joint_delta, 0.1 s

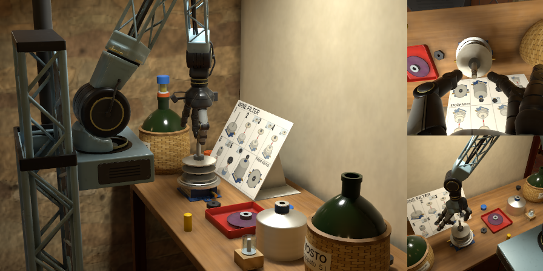R joints -3 27 42 127 -29 36 -19, 451 316 216, 0 2 -100, 9 100 2, 55, tips 0 -40 176, 30 122 160, 0 38 178, -30 117 164. Torso joints 491. Camera -205 -1573 774, 32 91 -27, 94 -34 0

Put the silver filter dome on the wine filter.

R538467538488547543457501t500500500i500503497m500500500r500508493
